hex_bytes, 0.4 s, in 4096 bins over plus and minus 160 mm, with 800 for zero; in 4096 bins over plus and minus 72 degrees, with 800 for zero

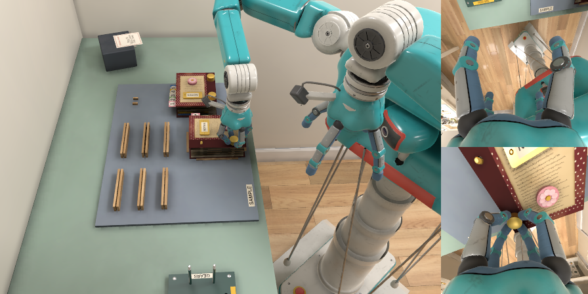R 65 810 740, -1 100 0, 93 1 37, 19, tips 0 -17 124, 17 0 123, 0 16 123, -16 0 123. L 215 486 432, 0 100 0, -65 0 76, 126, tips 0 73 123, 73 0 123, 0 -73 123, -73 0 123. Base. Camera 883, 2 75 66, 100 -3 0

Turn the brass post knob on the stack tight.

80D8088027FC7FDD8EF7880082A7E67C87F37E38007BE7DF8437F37D8800800800800800800000800800800800800800800800800800800800800800800
